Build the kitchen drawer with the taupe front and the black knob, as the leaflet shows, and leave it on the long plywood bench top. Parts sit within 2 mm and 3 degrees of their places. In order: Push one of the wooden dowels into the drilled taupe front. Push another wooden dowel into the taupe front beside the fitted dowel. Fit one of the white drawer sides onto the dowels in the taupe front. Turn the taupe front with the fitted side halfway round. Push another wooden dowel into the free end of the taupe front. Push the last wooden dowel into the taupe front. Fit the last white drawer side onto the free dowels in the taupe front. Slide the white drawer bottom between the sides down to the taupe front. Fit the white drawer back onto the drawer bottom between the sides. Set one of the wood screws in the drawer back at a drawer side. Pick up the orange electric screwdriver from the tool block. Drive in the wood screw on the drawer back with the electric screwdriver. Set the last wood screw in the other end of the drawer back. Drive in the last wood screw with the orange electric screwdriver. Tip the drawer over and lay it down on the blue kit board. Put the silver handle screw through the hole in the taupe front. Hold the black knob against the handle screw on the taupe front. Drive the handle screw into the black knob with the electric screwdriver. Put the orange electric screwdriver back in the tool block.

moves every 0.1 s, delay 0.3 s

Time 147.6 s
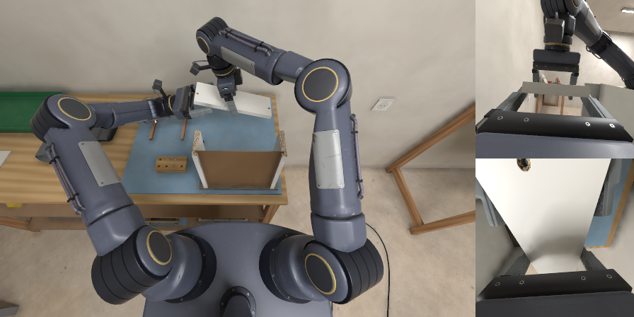C560 R498632378523597498500501600090e542570325 L479623378597474500500500400108e406588320 E500560

R500453498500501500500 L466515498
R501462496500504500500 L468514499e494514500
R502474493499509500500 L469514500
R503486491499513500500 L475512498497498501460
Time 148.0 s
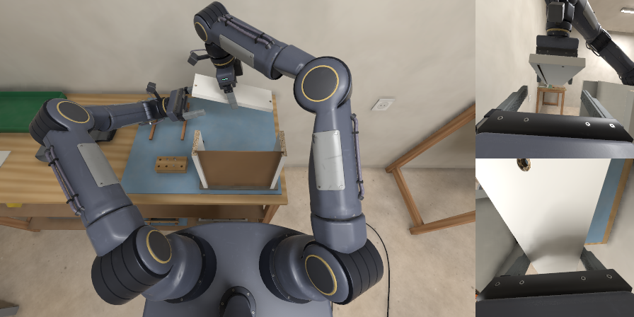C560 R498621378522597499500501600090e540567323 L471627378597474500500500400108e403591319 E500560

R502495488498517500500 L486509495491493503460
R503499486498519500500 L495506494487489505460
R503500487498519500500 L499506494486489505500
R503500487498519500500 L498507494486489505460
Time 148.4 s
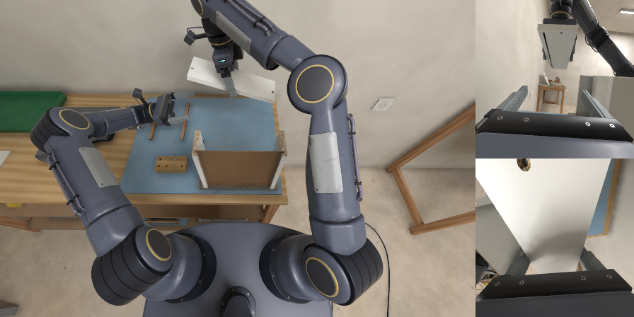C561 R498610376522597495512502599090e537565321 L458633378597475502501498400108e400595318 E500560

R501501487498519500500 L497507493485489505460
R501501487498519500500 L497507493485489505460
R502501487497519500500 L498507493485489505460
R502500487497519500500 L497507493485489505460
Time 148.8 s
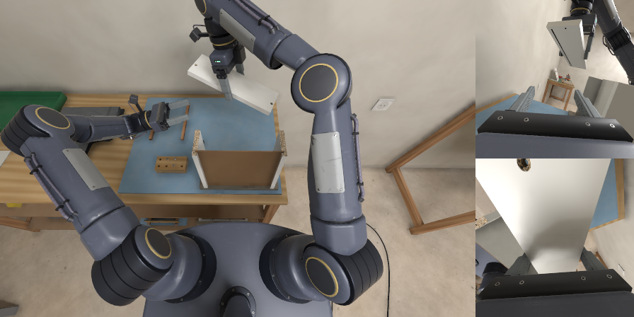C560 R499610371519597486540505592090e539564321 L456636376596483522518479404072e396586312 E500560

R502500487498520500500 L497507493485488506465
R501500487498519500500e512498499 L497507492486489505500
R501500487498519500500e513498500 L497507492486489505500
R501500488498519500500 L496508492485489505500
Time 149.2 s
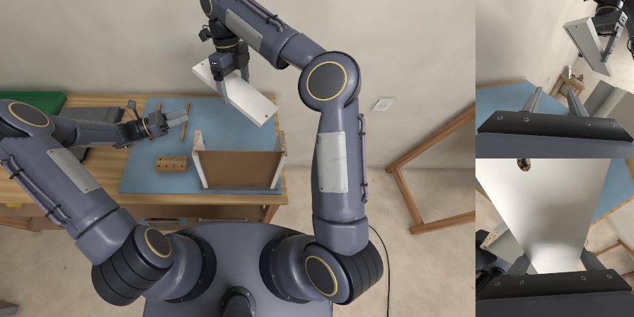C560 R499611366515596477564508576090e542563320 L455640373592497540535460416042e395577305 E500560

R501500488498519500500 L496508492485489505500
R502500488498519500500 L496508492486489505500
R501500488498519501500 L496508491485489505500
R501500488498519501500 L496508491485489505500
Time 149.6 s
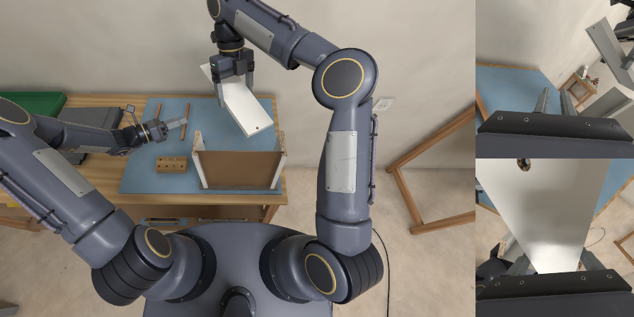C560 R499612361507596471584510554090e548561320 L453643371583514554552446434021e397567300 E500560

R501500488498519500500 L496508491485489505500
R501500488497519500500 L496508491486489505500
R501500489497519500500 L495508490486489505500
R501500489498519500500 L496507490485489505500
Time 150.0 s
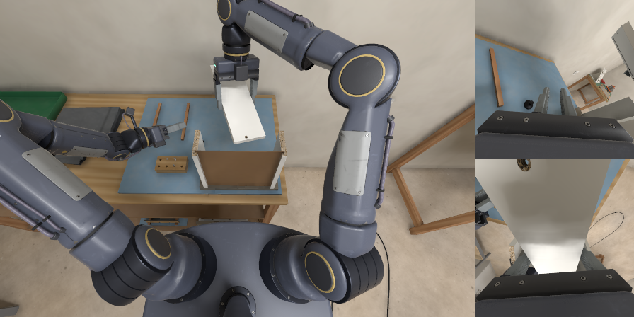C560 R499612357498595468595512528090e553558317 L450647367572532562565438457021e401559295 E500560

R501499489498519500500 L495508490485489505500
R501500488498519500500 L495508489485489505500
R501500489498519500500 L495508489485488505500
R501500489498519500500 L495507489485488505500
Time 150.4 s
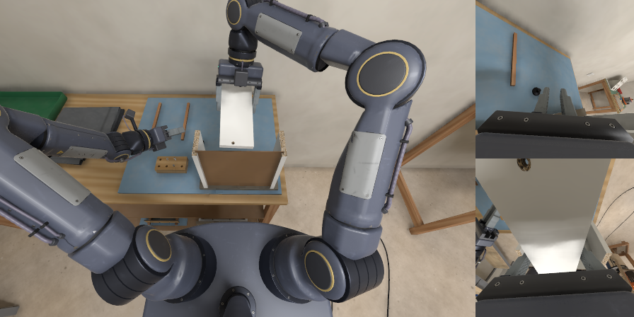C560 R499613352489593466599512499090e558554313 L448651364559551563575436482021e406552290 E500560

R501500490498519500500 L496507489486489505500
R500500490498519500500 L496508488485490505500
R500500489498519500500e511493487 L495508488485489505500
R501500489498519500500 L495508489485489505500
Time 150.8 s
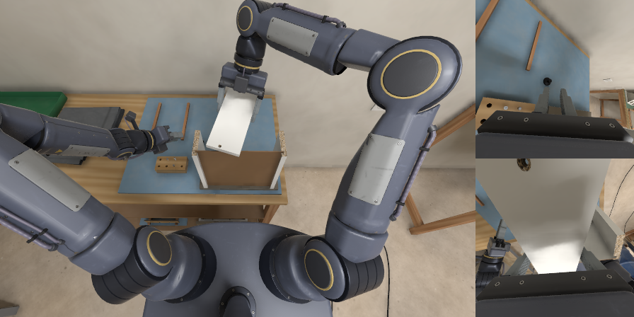C560 R499613348479592468595511470090e563550308 L446655359544568559580440510021e410547287 E500560

R501500490498519500500 L496508488485488505500
R502500490498519500500 L496507488485488505500
R501500490498519500500 L496507487485488505500
R501500490498519500500 L495507487485488505500
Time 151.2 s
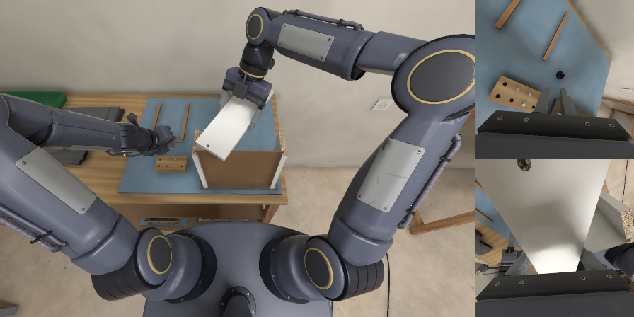C560 R499614344471591472582509444090e567546302 L443658355530583548580451534021e419542287 E500560

R501500490498519500500 L495506487485488505500
R501500490498519500500 L495506486485488505500
R501500490498518500500 L495506486485489505500
R501500490498519500500 L495506487485489505500
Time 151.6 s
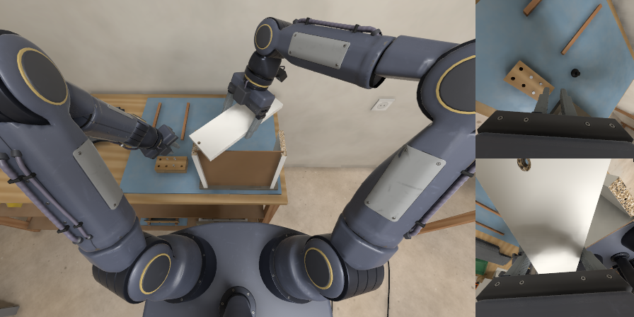C560 R499615340464591479563507423090e570542295 L441662350517593532575467557021e440539292 E500560

R501500490498519500500 L495506487485488505500e543516516
R501500490498519500500 L496508488488490504500
R501500490498519500500 L498513492492494503500
R501501490498518500500 L498513495496497502500
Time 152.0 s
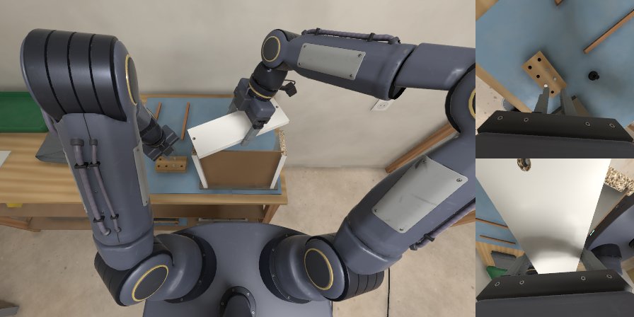C560 R499615336459590487538504408090e572538287 L439664345506599513566487574021e459542298 E500560

R501502491498516500500 L499507498
R501504494499511500500
R500507496499506500500 L501500499
R500507498
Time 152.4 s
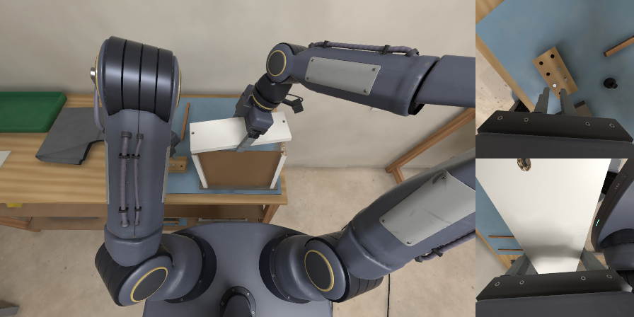C560 R499616332456590497511501401090e573536279 L438669341500600500558500581021e468548304 E500560

hold
hold
hold
hold
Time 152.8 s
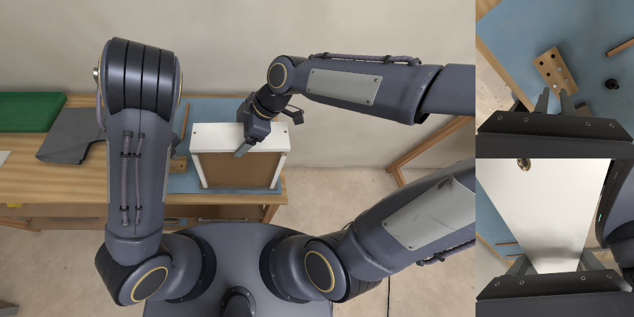C560 R500619331456590500500500400090e573535277 L438670341500600500558500581021e468549305 E500560

hold
hold
hold
R499499499 L499500500
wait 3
R499503501501500500500
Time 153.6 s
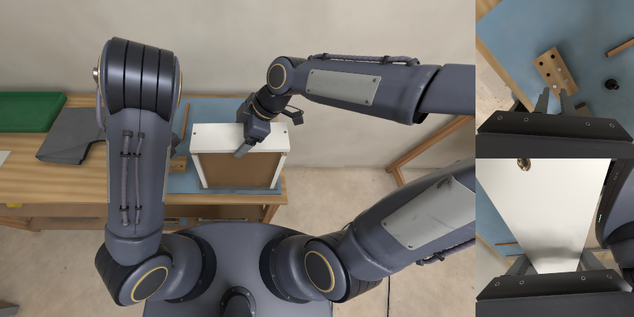C560 R499619331456590500500500400090e573535277 L437670341500600500558500581021e468549305 E500560

R498506502 L499499499
R498505500
R500503498
R500501497
R501500496
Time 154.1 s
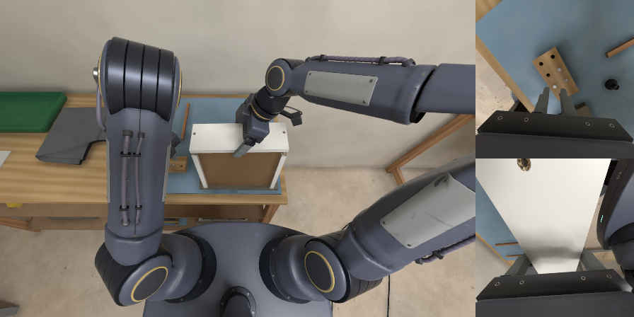C560 R499621332456590500500500400090e573535278 L437670341500600500558500581021e468549305 E500560

R500501497
R500501499
R501501500
R502500500500500501500
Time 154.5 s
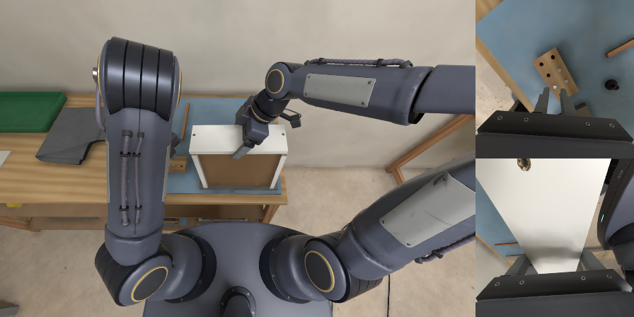C560 R499622331455590500500500400090e573535278 L437670341500600500558500581021e468549305 E500560

R502501499500501502500
R500502499
R499503499500500502500
R500503499
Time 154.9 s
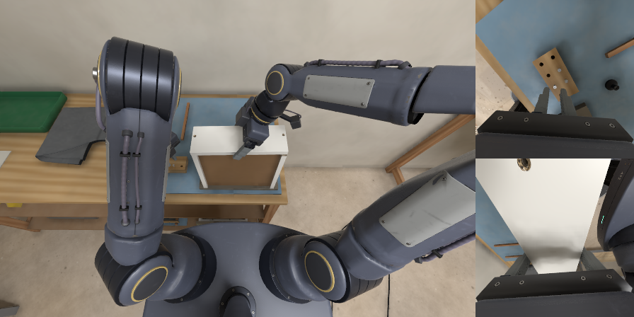C560 R499623331456590500500500400090e573536279 L437670341500600500558500581021e468549305 E500560

R501502499500500500500
hold
hold
hold
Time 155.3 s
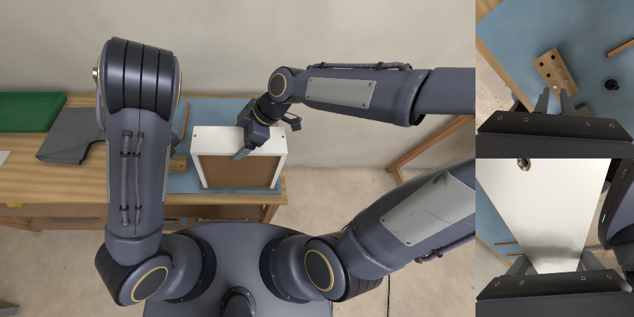C560 R499623331453588501499500400090e573536279 L437670342500600500558500581021e468549305 E500560

hold
R500501499500500500518 L501509499
L501519499500499500500
R500500499 L500520499
R500498499 L500514499501500500479
R502489498 L501507499
R505479498
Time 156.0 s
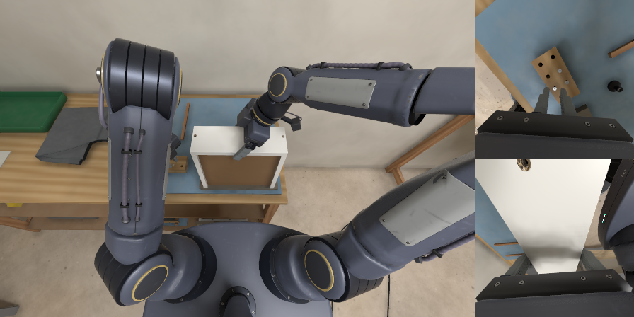C560 R499623331453588501499500400090e573536279 L438674342500600500558500582021e467551308 E500560

R506473498
R505472499500500500467
R504470501501499500500
R505470503503496499500
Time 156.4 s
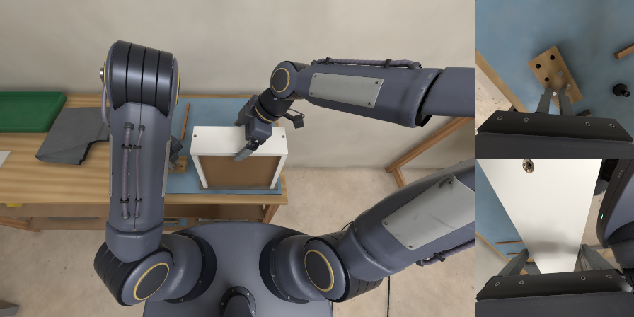C560 R500619331453588501499500400108e574535276 L438678341500600500558500582009e466553310 E500560

R511479507506492497500
R517491512509488496500
R520498514510486496500
R520499515511485496500
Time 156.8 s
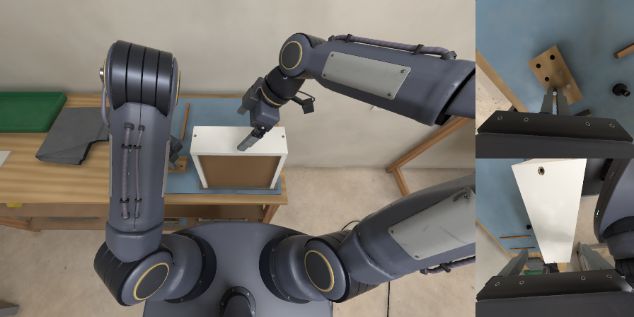C560 R502607332453588501502502400105e576534271 L438678341500600500558500582006e466553310 E500560

R520499515511486496500
R520499514511486495500
R520499514511485495500
R520499514511485496500
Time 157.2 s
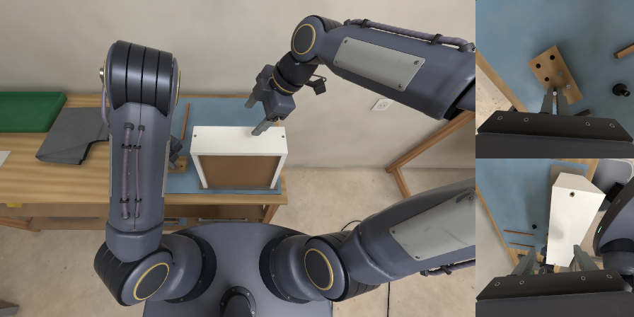C560 R510604338458591506522516404075e577534270 L438678341500600500558500582006e466553310 E500560

R520499515511486496500
R519499514511486495500
R519498514511486495500
R519498515511486496500
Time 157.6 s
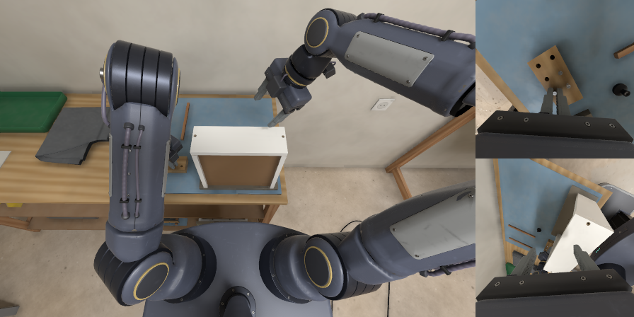C560 R519604345462592512543529415075e578535270 L438678341500600500558500582006e466553310 E500560

R520498515512486496500
R520499515512485495500
R519498514511485495500
R519498514511486495500
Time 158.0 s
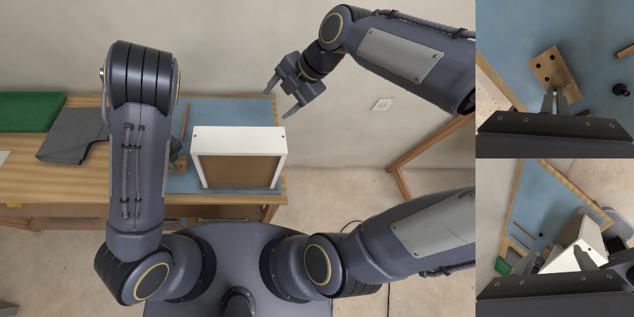C560 R527604351464592519562538431075e579535270 L438678341500600500558500582006e466553310 E500560

R519498515511486496500
R518498514511486496500
R519498515511485495500
R518498514511486495500
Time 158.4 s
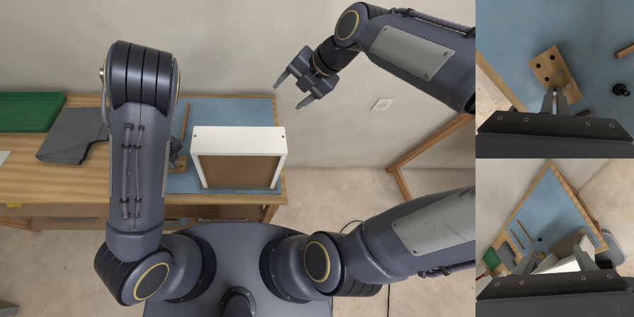C560 R536603358466590527577543454075e580535269 L438678341500600500558500582006e466553310 E500560

R518498514511486496500
R519498514511485496500
R519497515511485495500
R518498515511486495500
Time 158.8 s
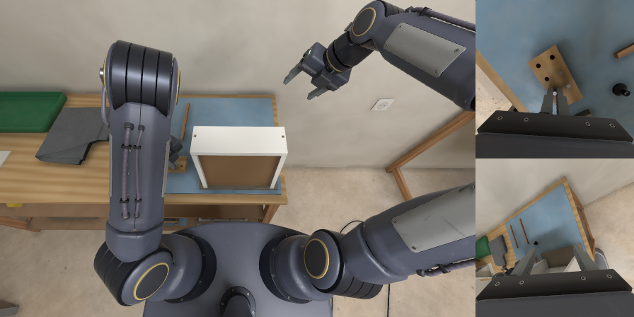C560 R544603365465587533588543479075e581536270 L438678341500600500558500582006e466553310 E500560

R518498514511486496500
R518498513511486496500e511506507
R518497514511486495500
R518497514511485495500
